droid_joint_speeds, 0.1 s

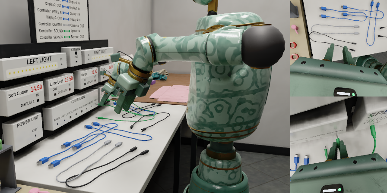R joints 74 43 -85 98 66 -83 96, 584 -232 68, 51 -8 -86, -16 -99 0, 10. L joints 90 103 -86 139 104 -67 27, 362 351 202, 43 -26 -87, -50 -87 1, 28. Torso joints 333. Base. Camera 198 1179 425, 11 -97 -22, -99 -11 0

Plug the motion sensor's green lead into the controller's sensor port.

[0.01, -0.03, 0.02, -0.11, 0.02, 0.06, -0.10, 1.00, 0.00, -0.02, 0.00, -0.01, 0.00, -0.01, 0.01, 0.74, 0.000, 0.000, 0.000, 0.00]
